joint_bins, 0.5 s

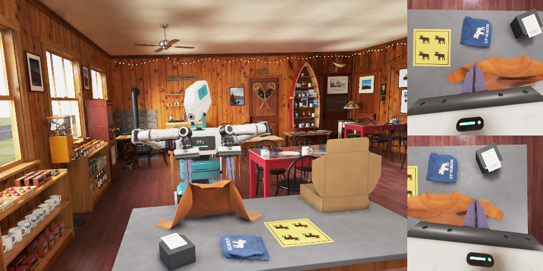R joints 109 29 -94 94 -91 85 74, 550 -112 260, 35 1 -94, -15 -99 -6, 4. L joints 111 29 -96 94 -91 84 74, 550 112 259, 36 0 -93, 15 -99 5, 4. Torso joints 357. Base. Camera 1890 -195 672, -98 12 -13, 13 99 -4

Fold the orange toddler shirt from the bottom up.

156 131 136 136 134 139 127 0 152 132 142 137 131 142 127 0 128 128 128 128
